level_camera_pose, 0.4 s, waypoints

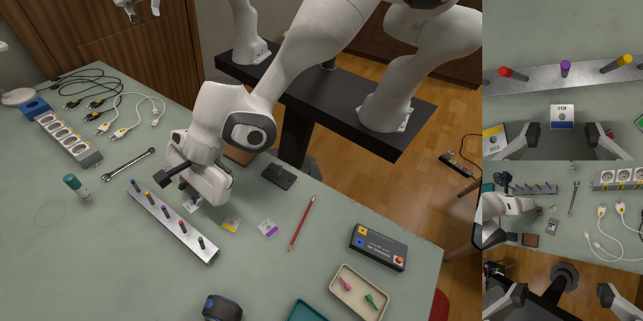R -259 209 691, 8 90 -44, -82 31 49, 80. L -131 485 313, -35 87 -36, -71 0 70, 52. Camera 539, -1 76 65, 100 1 0
R435552423508590456418531549080 L467621328465587464429500570052

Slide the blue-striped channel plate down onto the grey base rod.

L468631328465586464428500570052
